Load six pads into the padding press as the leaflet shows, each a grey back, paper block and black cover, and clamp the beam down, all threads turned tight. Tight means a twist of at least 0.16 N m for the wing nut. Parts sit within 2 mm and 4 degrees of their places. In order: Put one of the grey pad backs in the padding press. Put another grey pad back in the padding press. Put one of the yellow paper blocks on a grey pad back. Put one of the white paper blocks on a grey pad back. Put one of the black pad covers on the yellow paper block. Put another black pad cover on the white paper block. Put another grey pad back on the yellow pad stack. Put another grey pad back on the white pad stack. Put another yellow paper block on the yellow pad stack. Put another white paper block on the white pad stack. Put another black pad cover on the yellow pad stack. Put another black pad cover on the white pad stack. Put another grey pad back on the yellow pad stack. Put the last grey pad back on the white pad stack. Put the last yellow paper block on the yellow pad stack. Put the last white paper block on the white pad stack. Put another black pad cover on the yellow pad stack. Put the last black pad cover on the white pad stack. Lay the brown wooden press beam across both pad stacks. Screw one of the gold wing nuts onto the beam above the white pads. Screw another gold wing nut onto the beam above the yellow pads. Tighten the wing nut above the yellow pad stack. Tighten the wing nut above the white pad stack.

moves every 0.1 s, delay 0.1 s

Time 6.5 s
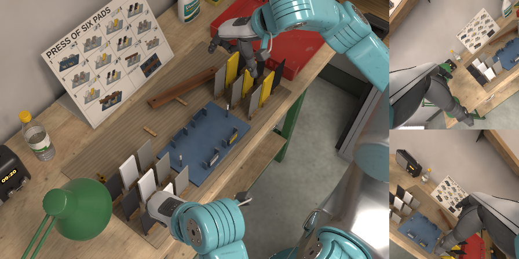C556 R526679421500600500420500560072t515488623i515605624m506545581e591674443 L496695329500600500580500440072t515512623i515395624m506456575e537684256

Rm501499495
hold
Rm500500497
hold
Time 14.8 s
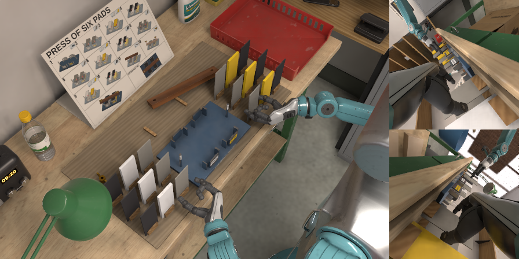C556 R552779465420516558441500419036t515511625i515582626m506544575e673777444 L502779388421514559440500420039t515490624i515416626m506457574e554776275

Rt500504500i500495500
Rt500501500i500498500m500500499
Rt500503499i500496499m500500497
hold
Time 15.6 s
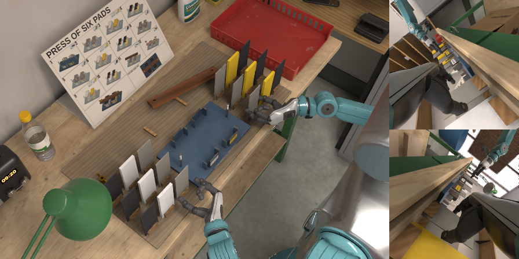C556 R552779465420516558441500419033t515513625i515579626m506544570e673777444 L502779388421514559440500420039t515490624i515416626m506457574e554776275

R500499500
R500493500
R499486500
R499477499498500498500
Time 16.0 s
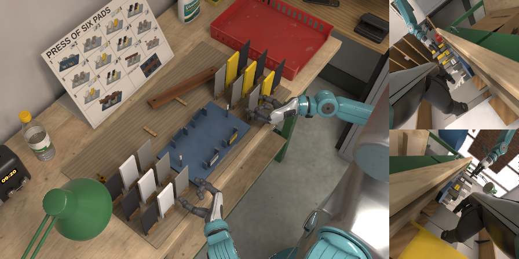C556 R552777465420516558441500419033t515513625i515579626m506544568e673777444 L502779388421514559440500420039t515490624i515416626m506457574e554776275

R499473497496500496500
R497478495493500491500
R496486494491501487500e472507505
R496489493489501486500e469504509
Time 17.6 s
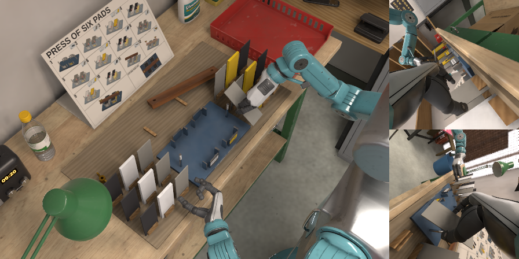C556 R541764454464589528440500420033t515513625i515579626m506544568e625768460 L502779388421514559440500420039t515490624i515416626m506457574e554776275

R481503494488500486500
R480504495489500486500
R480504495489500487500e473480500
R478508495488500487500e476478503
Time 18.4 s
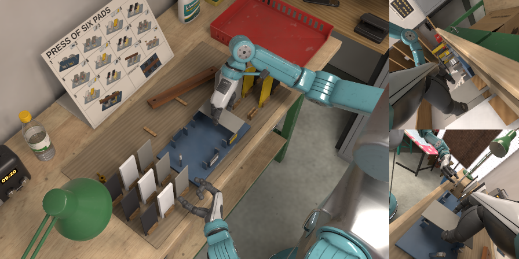C556 R524772448504600496440499420033t515513625i515579626m506544568e600750459 L502779388421514559440500420039t515490624i515416626m506457574e554776275

R486515503495501496500e484485493
R494508502
R498503500500500500500
Rt499505500
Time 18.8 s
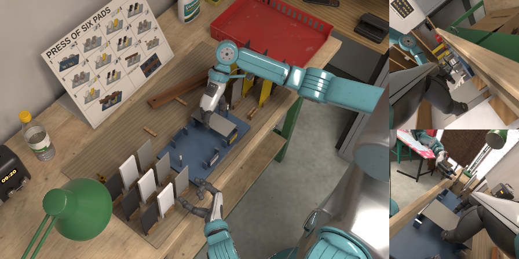C556 R519778449510599489439498421033t517513624i515579626m506544568e593743456 L502779388421514559440500420039t515490624i515416626m506457574e554776275

R500500500
hold
hold
R502503501501501502500 L497500503499501500500
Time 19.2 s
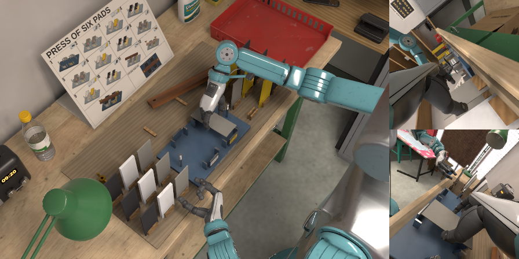C556 R519778449510599490439498420033t516513624i515579626m506544568e593743456 L502779388421514559440500420039t515490624i515416626m506457574e554776275

R504507500502502504500 L494499506499502499500
R504510500501502504500 L492499508e489501508
R502511500 L491499508499501499500e490502509
R501512500 L492500507e491501508
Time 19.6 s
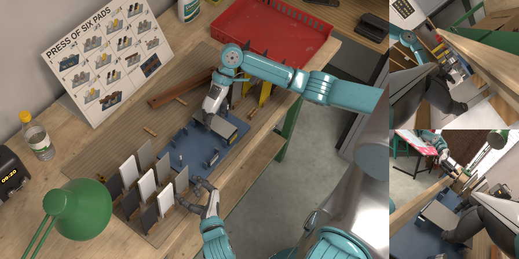C556 R520781449505599491438496422033t516513624i515579626m506544568e596748457 L500779390422515561439500421039t515490624i515416626m506457574e550776277

R500513500 L493500506e493500506
R500514500 Le496500503
R500513500t500505500i500495500
R500511499t500504500i500496500
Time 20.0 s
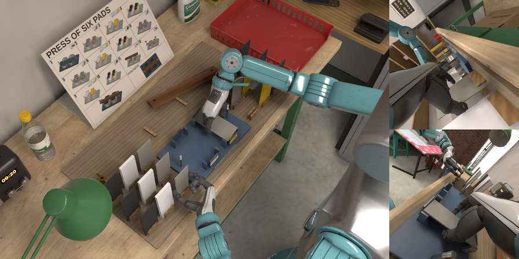C556 R520787449505599491438496422027t516517624i516575625m506544568e597750457 L497778392422516561438500421038t515489624i515416626m506457574e547776280

R500508500t500504500i500496500 L500500500
R500505500t500504499i500495499
Rt500504499i500495499
Lt500497500i500502500
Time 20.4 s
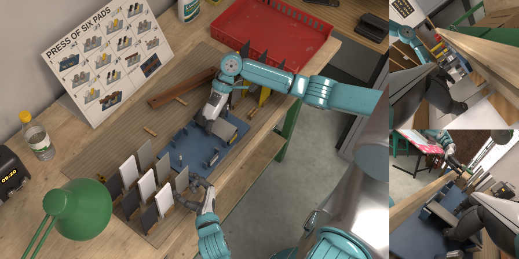C556 R520789449505599491438496422021t516521624i516570625m506544568e597751456 L497778392422516561438500421038t515490624i515416626m506457574e547776279

Rt499500500i500502500m500500501 Lt500495500i500504500
Rt499493501i499510501m500500502 Li500504500
Rt499488501i499515501 Lt500496500i500504500
Rt500488500m500500506 Lt500499500i500503500
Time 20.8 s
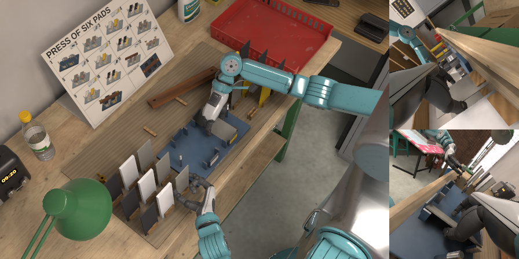C556 R520789448505599491438496422024t515520624i515575625m506544569e597751456 L497778392422516561438500421034t515487624i515419626m506457574e547776279

R500501501t500488500i500506500 Lt500496500i500505500m501500498
Rt500491500 Lm501500497
Rt500492500 Lt500495499m500500497
Lt500494499i501505499m500500497
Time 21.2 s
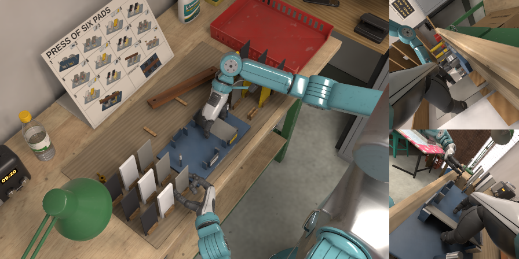C556 R520789448505599491438496422038t515510624i515583626m506543574e597751456 L497778392422516561438500421033t515487625i515420626m507457572e547776279

Lm500500497
Lt500495500
Rt500497500
Rt500498500 Li500505500m500499499
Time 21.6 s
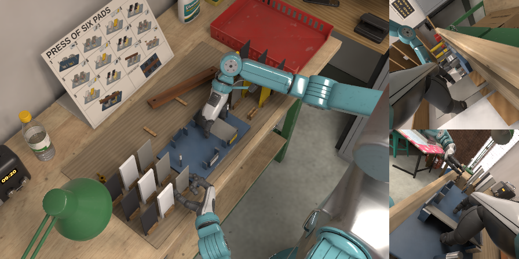C556 R520789448505599491438496422041t515508624i515583626m506544574e597751456 L497778392422516561438500421033t515486624i515420625m506457568e547776279

hold
R501496501t500499500 L500496500
R500488501 L500490500
R502474500t500501500 L500481501500500499500e501504506
R506459499502500501500t500503500 L501474501498500497500e500506512
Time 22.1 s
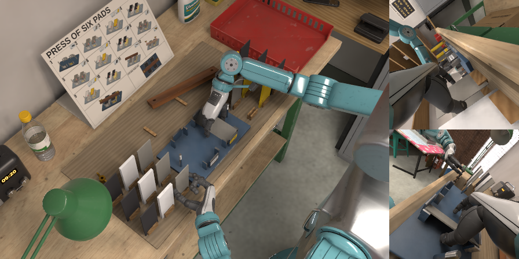C556 R520787449505599491438496422041t515507624i515584626m506544574e597750456 L497777392422516561438500421033t515486624i515420625m506456567e547776280

R515454499505499504500e517492519 L503475503495500494500e496507517
R529460498509498507500e531500525 L506483505491500489500e491506523
R538474500512498510500 L507488506489500487500e486504526
R538486505513499513500 L506490506488499486500
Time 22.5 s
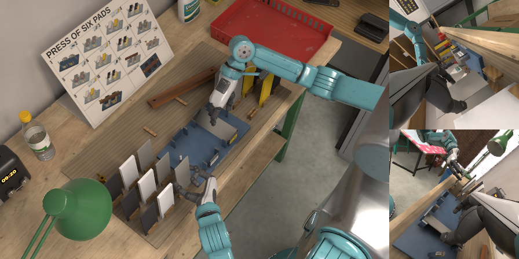C556 R526770449499600499439498421039t515509624i515584626m506544574e604748464 L499768394425528560438500421033t515486624i515420625m506456567e545779286

R536494509512500514500 L505491506488499486500
R534498511512500514500 L505491506488499486500
R533499511512500514500 L506492506488500485500
R532500511512499514500 L506492507488500485500
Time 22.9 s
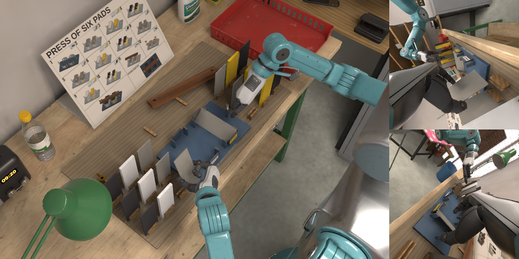C556 R541766453478596517439500421039t515510624i515584626m506544574e624755471 L501765396432552552439500421033t515486624i515420625m506456567e535778298

R532500512512499514500 L505493508488500486500
R532501512511500515500 L504495511488500486500
R530502512512500515500 L504497513488500486500e484488536
R526504511512500515500 L504499516488500486500
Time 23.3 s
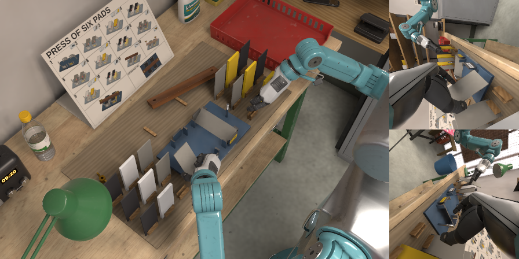C556 R553765460457585532439500420039t515510624i515584626m506544574e647758473 L504763399446573542439500420033t515486624i515420625m506456567e525772310

R521507511512500514500 L503501518488500486500
R517510510512500514500 L502502519488500486500
R513512510513500515500e542504477 L502502519488500486500
R510514510513500515500e536506475 L502503520489499486500
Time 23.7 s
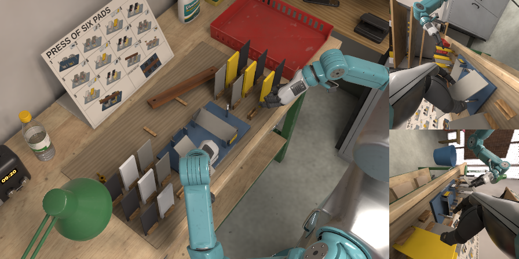C556 R562767465441567545439500420039t515510624i515584626m506544574e669758468 L505764406463589528439500420033t515486624i515420625m506456567e519766325

R509516510512500515500e531504475 L502504520489499486500
R509516510512500515500 L501504520489500486500
R508516510513500515500 L501506522489500486500e494478526
R508516510513500515500 L499510524489500486500e493475524
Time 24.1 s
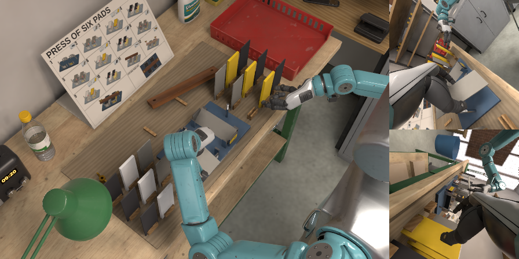C556 R565772470428543554440500420039t515510624i515584626m506544574e684759459 L507765414484598512440500420033t515486624i515420625m506456567e517759338

R507514510511500514500 L496516526490500486500e495473524
R506512509509501512500 L493523529491500487500e498471526
R505508507507501508500 L492525525493500489500e501474526
L493519517496499493500
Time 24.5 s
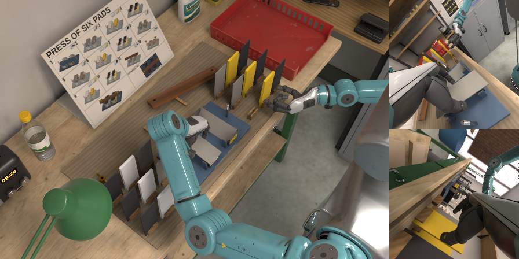C556 R568777474422518559440500420039t515510624i515584626m506544574e690751461 L506772424505600497439501420033t515486624i515420625m506456567e515748348

L496511509498499497500
hold
L499501501500500500500
hold
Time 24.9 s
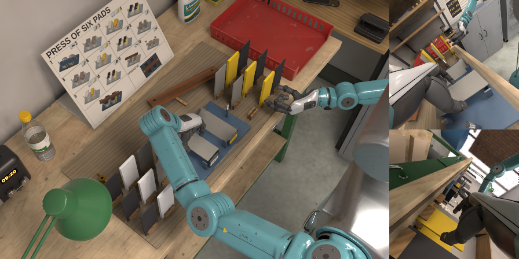C556 R569778475421514560439500420039t515510624i515584626m506544574e690749463 L504777429513599493440502420033t515486624i515420625m506456567e516742355

hold
R496501503500499500500 L500503501500500499500
R493502506499498500500 L500507502499500498500
R491503509 L500510502
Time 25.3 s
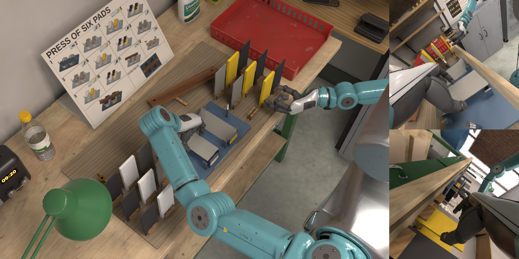C556 R568778475421514560440500420039t515510624i515584626m506544574e689748464 L504778429513599493440502420033t515486624i515420625m506456567e516742355

R491502510499499499500 L500512501
R492500508 L500513500
R493500506 L500513500
R496501503 L500514500
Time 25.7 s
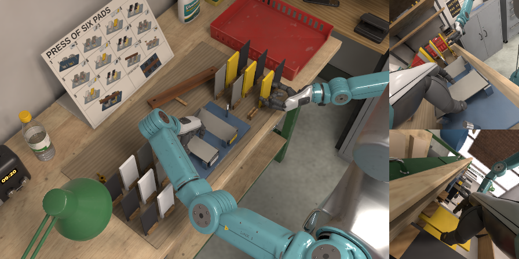C556 R564779479420515558441500419039t515510624i515584626m506544574e684745469 L504783429514599492440503420033t515486624i515420625m506456567e517743357

L500513500
L500511500
L500508500
L500505500
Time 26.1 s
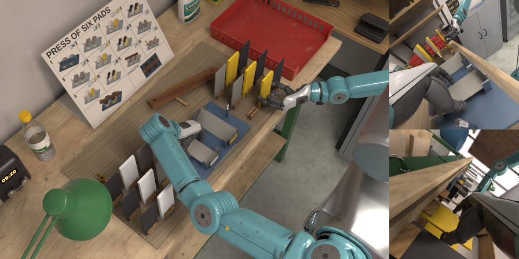C556 R563779479420515558441500419039t515510624i515584626m506544574e683746469 L504788429514599492440503420033t515486624i515420625m506456567e518744357

hold
hold
Rt500505500i500496500 Lt500498500i500503500
Lt501500500i500501500
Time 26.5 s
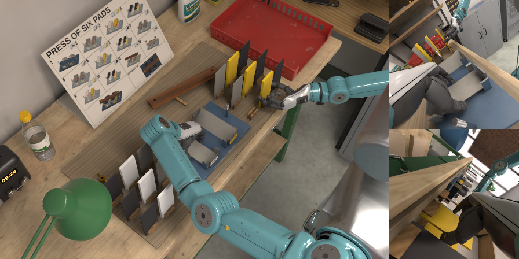C556 R563779479420515558441500419039t515510624i515583626m506544574e683746469 L504789429514599492440502420033t515486624i515420625m506456567e518744357

Ri500496500 Lt500501500i500499500
Rt500499500i500499500 Lt500502500i500498500
Rt500503500i500496500m500500499 Lt500503500i500498500
Rt501504500m500500497 Lt500504500i500498500
Rt501506500i501495500
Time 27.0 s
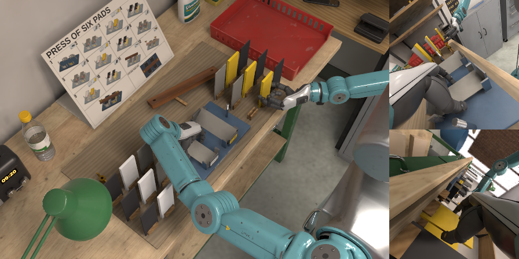C556 R563779479420515558441500419034t515512624i515580626m506544574e683746469 L504789429514599492440502420036t515487624i515417625m506456567e518744357

Rt500506500m500500497 Lt500504500
Ri501495499m500500497 Lt500504500
Rm500500497
Rm500500497 Lt500504500
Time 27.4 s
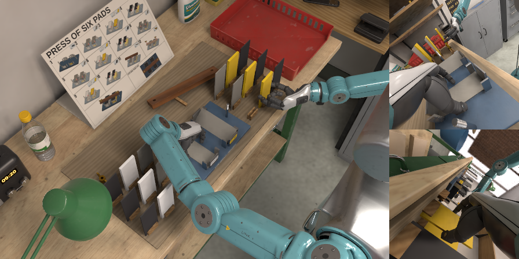C556 R563779479420515558441500419033t515513625i515579625m506544570e683746469 L504789429514599492440502420038t515489624i515416625m506456567e518744357

hold
hold
R500491500t500509499i500491499m500500499 L500493500
R499482499t500511499i500489499m500501498 L500483499
R497474497498500497500t500512499m500500497 L501467497501500501500t500499500m500500503
